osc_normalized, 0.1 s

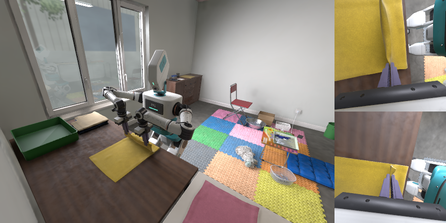R 355 -103 842, -15 0 -99, -99 -1 15, 5. L 353 122 843, -14 -1 -99, -99 -1 14, 5. Base. Camera 925 735 1478, -73 -55 -41, -62 79 3

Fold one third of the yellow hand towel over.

[0.037, -0.004, -0.026, 0.008, 0.072, -0.001, 0.91, 0.034, 0.000, -0.029, -0.005, 0.081, 0.001, 0.90, 0.000, 0.000, 0.000]
